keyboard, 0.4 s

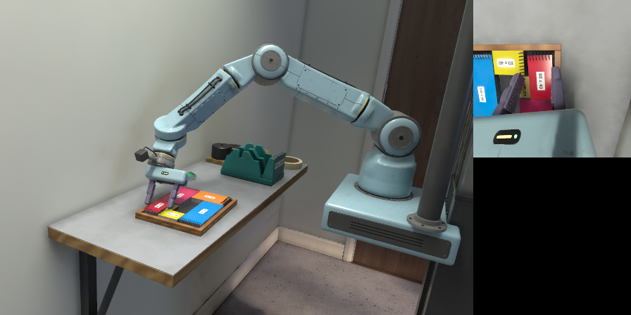R -184 395 906, -13 80 -59, -98 -2 20, 48. Camera 1229, 2 28 96, 100 -9 0

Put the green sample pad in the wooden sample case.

> a1 r9
